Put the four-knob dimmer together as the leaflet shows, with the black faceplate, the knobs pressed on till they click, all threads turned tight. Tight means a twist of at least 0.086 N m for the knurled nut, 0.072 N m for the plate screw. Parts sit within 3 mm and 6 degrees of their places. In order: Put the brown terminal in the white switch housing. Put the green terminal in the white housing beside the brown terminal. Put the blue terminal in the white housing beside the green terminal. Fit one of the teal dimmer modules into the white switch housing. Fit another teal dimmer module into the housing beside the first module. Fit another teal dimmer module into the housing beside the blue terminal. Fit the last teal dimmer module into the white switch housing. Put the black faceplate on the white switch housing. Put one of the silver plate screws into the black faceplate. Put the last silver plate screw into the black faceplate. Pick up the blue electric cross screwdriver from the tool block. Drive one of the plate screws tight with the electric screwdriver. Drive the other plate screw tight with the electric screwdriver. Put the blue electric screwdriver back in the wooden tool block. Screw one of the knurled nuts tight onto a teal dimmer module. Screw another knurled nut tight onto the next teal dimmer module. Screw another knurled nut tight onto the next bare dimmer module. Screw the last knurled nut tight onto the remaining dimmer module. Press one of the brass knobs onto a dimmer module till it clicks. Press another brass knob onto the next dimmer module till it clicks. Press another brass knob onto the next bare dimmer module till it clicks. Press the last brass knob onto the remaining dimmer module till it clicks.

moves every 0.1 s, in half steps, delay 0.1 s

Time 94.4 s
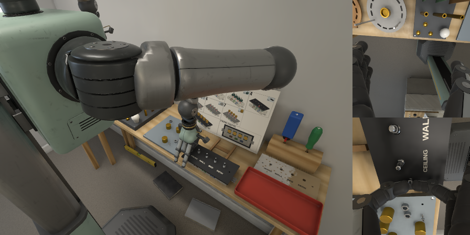C537 R511657392505600500436504423003t500488629i523589640m500508631r477584643e556545351 L407577480500600499577499436126t500576645i523426647m500426647r477426647e342481451

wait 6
Rt500502499i500501499m500497498r500499500
R501496497t500501500i500501500m500499500r500499500
Rt500499500m500501500r500501500
Ri500501499r500501500
Rt500498500m500501500
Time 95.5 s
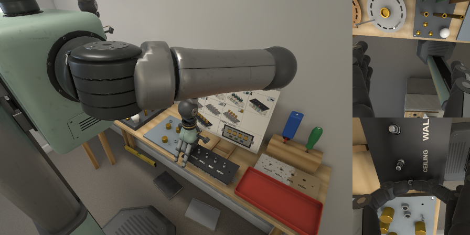C537 R512656392505600500436504423004t500488629i523589640m500509631r477584642e556545351 L407577480500600499577499436126t500576645i523426647m500426647r477426647e342481451

R499500498t500498500i500499501m500502500
Rt500496500i500505496m500505500r500507495
R497498499t500495500i500509493m500506500r500511493
R490486502501498502500t500496500i500509492r500512492
R478478510501494502500t500498500i500510492r500512491
R452488525501490502500i500506495r500508493
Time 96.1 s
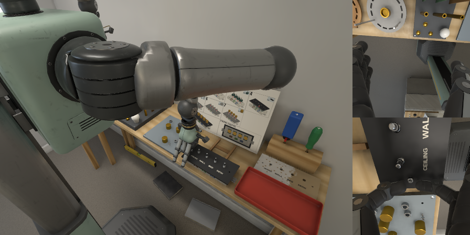C537 R511655393505600501436503423014t500483629i523593637m500514631r477593637e556544351 L407577480500600499577499436126t500576645i523426647m500426647r477426647e342481451

R426500539500486504500r500506495
R415506549498484505500i500504497
R418508547499484503500i500503497
R432508538499488503500i500505496
R453506526499492503500e467508542
